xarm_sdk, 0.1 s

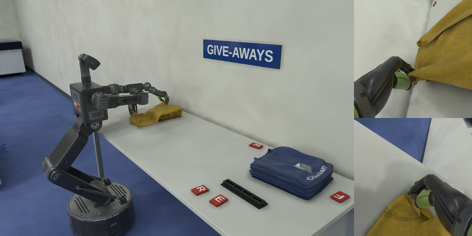R 428 178 25, -3 -16 -99, 18 97 -16, 0, tips 13 52 118, 23 56 125, 3 58 125, -13 51 122, -28 53 110. L 735 111 80, 40 -14 -91, -45 83 -33, 0, tips 17 -49 120, 21 -58 127, 5 -53 124, -13 -49 122, -28 -50 109. Base. Camera -568 -2020 828, 52 78 -34, 83 -56 -3
right.set_servo_cartesian([427.6, 177.6, 24.6, -170.8, 0.2, 169.6])
right.set_gripper_position(0)
right.move_thumb(13.2, 51.9, 118.5)
right.move_index(22.8, 55.8, 125.0)
right.move_middle(2.7, 57.7, 125.3)
right.move_ring(-12.7, 51.0, 121.9)
right.move_little(-27.8, 52.9, 109.6)
left.set_servo_cartesian([735.1, 111.1, 79.9, -160.3, 15.8, -145.9])
left.set_gripper_position(0)
left.move_thumb(16.9, -49.4, 120.1)
left.move_index(21.4, -58.4, 126.8)
left.move_middle(5.2, -52.9, 124.3)
left.move_ring(-12.8, -48.9, 121.8)
left.move_little(-27.8, -50.2, 109.4)
base.move(0.0, 0.0, 0.0)

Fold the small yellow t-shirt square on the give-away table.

right.set_servo_cartesian([426.6, 175.0, 38.6, -170.9, 0.2, 169.6])
right.move_thumb(20.5, 78.6, 100.5)
right.move_index(19.0, 32.0, 112.9)
right.move_middle(4.6, 43.9, 118.3)
right.move_ring(-12.7, 50.9, 121.9)
right.move_little(-27.7, 52.8, 109.7)
left.set_servo_cartesian([734.8, 107.4, 86.5, -162.9, 17.3, -147.1])
left.move_thumb(21.0, -79.6, 99.8)
left.move_index(19.3, -28.7, 112.4)
left.move_middle(5.1, -41.9, 118.1)
left.move_ring(-12.8, -48.8, 121.8)
base.move(-0.2, 0.1, 0.0)
